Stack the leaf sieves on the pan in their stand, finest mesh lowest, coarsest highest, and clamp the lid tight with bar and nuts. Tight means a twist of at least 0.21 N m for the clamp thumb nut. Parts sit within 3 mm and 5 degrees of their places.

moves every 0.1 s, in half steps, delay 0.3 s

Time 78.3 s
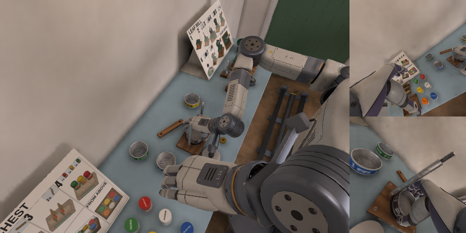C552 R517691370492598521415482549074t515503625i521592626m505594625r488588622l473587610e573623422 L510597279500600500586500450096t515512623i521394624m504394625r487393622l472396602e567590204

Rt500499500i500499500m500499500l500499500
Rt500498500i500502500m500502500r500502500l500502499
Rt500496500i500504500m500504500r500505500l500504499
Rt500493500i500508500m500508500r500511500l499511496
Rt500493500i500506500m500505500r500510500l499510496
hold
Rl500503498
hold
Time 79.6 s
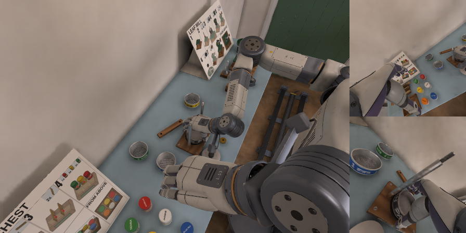C552 R517691370492598521415482549092t515493625i521600625m504601625r487600622l472600604e573623422 L510597279500600500586500450096t515512623i521394624m504394625r487393622l472396602e567590204

L466536483507492495500
L457550484507492495500
L453560488508492493500
L449572496507490491500e458562497
L447582508507490491500e448570503
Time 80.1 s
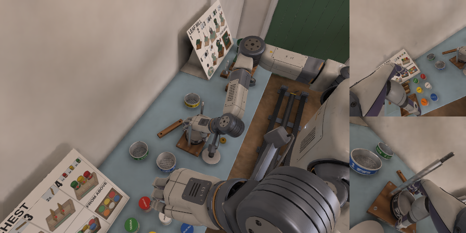C552 R517690370492598521415482549092t515493625i521600625m504601625r487600622l472600604e573623422 L504604276503600505589500454096t515512623i521394624m504394625r487393622l472396602e564596203

L447590523505494492500e442574510
L448594537503498492500e438572517
L454598554500500494500e432570529
L462596573499502496500e430568540
L470592589495506498500
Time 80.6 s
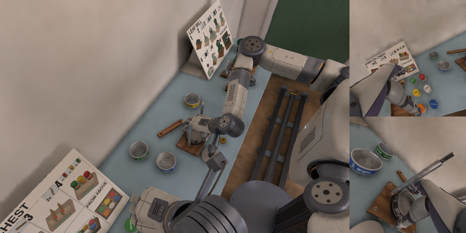C552 R517690370492598521415482549092t515493625i521600625m504601625r487600622l472600604e573623422 L490625279511599512592495460096t515512623i521394624m504394625r487393622l472396602e551614203

Re501506502 L478586599494510500500e423560562
L487578606491512505500e438518556
L498566610490514508500e437508565
L506556611489516511500e438512573
L512548603490518513500e446512572
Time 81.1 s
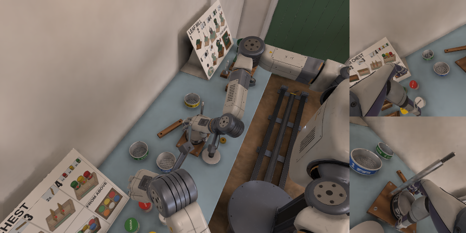C552 R517691370492598521415483549092t515493625i521600625m504601625r487600622l472600604e573624422 L482650300514599508589491456096t515512623i521394624m504394625r487393622l472396602e531633215

L515538595491518514500e454502565
L517530583491516516500e461498565
L517522573493514516500e467492560
L517518560492512514500e474490549
L515514544494510511500e481492540
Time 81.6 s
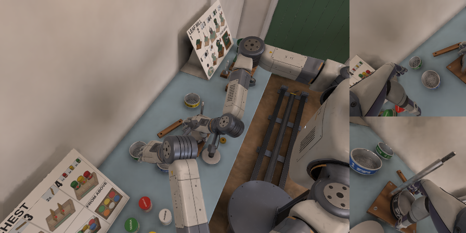C552 R517691370492598521415483549092t515493625i521600625m504601625r487600622l472600604e573624422 L484664328504600496582495443096t515512623i521394624m504394625r487393622l472396602e516635234

L510510532497508508500e488494524
L506506517500504504500
L502500506
hold
L500500500
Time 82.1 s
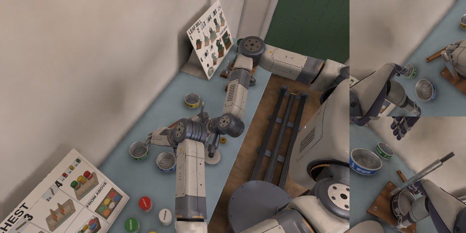C552 R517691370492598521415482549092t515493625i521600625m504601625r487600622l472600604e573624422 L487668341493599491577499436096t515512623i521394624m504394625r487393622l472396602e509633247

hold
L500502500t500497501i500503501m500504500r500504500l500502501
L500520500t500496501i500505501m500505500r500505500l500503502
L500546500498500501500t500495501m500505500r500505500
L500564500t500493502i500505501l500502501
L500570500t500499500i500501500
L500572500
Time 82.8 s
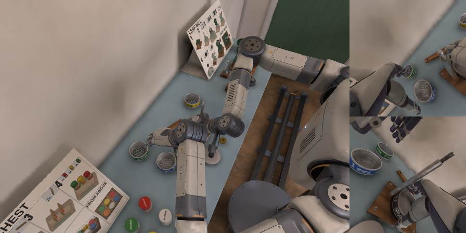C552 R517690370492598521415482549092t515493625i521600625m504601625r487600622l472600604e573624422 L487671341492599491577500436095t515509624i521399625m504398625r488398622l472398604e509634247

L500572500
L500560500i500499500e505520496
L500548500e504514499
L500530500e502508499
L502516499
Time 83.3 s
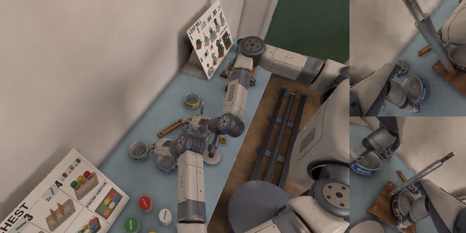C552 R517690370492598521415482549092t515493625i521600625m504601625r487600622l472600604e573624422 L487690341492599490576499436092t515507624i521400625m504400625r488399622l472400604e510642247

hold
hold
Lt500496500i500503500m500504500r500504500l500499499
Lt500487500i500512500m500512500r500512500l500505503
Lm500512500r500512500
Lt500489500i500510500m500512500r500512500l501505503
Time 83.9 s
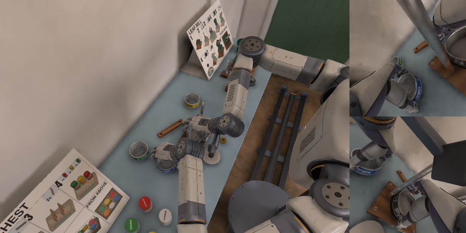C552 R517691370492598521415482549092t515493625i521600625m504601625r487600622l472600604e573624422 L487696341492599490576500436092t515507624i521400626m504400625r488399622l472400604e511644246

Lt500497501i500498500m500500499r500502500l501507503
Lt500489501i500501501m500501500
Lt500481501i500504501m500502500r500499500
Lt500481500i500508500m500505500r500502500
Lt500484500m500507500r500503500
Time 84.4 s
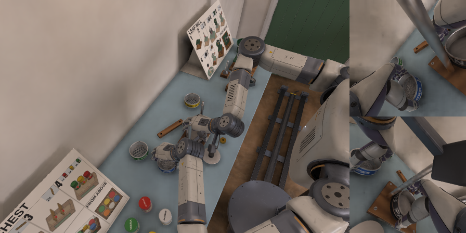C552 R517691370492598521415482549092t515493625i521600625m504601625r487600622l472600604e573624422 L487696341492599490576500436075t516500624i521410626m504409625r488413622l473406608e511644246

hold
Lr500503500
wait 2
R500470500
R500440500
R500416500
R501404502
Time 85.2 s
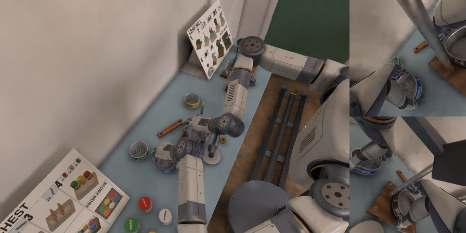C552 R517691370492598521415482549092t515493625i521600625m504601625r487600622l472600604e573624422 L487696341492599490576500436073t516496625i521409626m504407625r487412622l473410609e511644246

R503398501e514450508 Lt499484500r501503500
R505398502 L501494502
R510400509502500499500 L501464502500498500500
R517404515 L499430503501496502500
R535422529e543444528 L500408504500496500500
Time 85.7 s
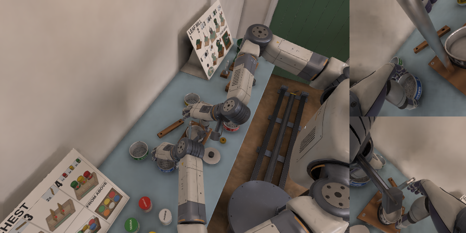C552 R517668370492598520415482549092t515493625i521600625m504601625r487600622l472600604e576612424 L487696341492599490576500436073t516496625i521409626m504407625r487412622l473410609e511644246

R556446545e560448543 L500398511500494500500t499483499l500501500
R571470556497502497500e568466555 L499396520500494500500
R579486560496504495500 L497404531500494500500
R581494559495504493500e577486556 L493420554500494500500
R584496556495504491500e589478552 L494436573497494499500
